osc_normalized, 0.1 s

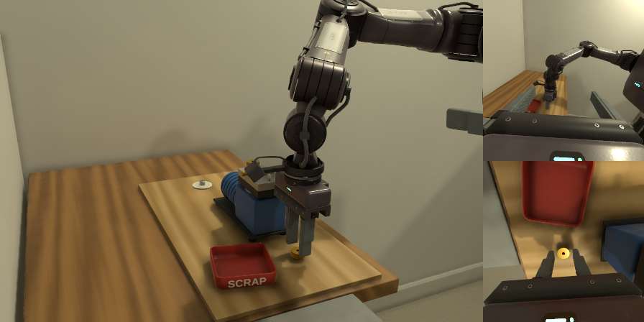R 563 -114 40, 0 0 -100, -4 -100 0, 36. L 513 174 334, -3 -99 -10, -100 2 7, 110. Base. Camera 963 470 434, -42 -85 -33, -90 44 1

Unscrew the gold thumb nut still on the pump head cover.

[-0.003, -0.031, 0.138, -0.002, 0.002, -0.242, 0.35, 0.000, 0.000, 0.000, 0.000, 0.000, 0.000, -1.00, 0.000, 0.000, 0.000]
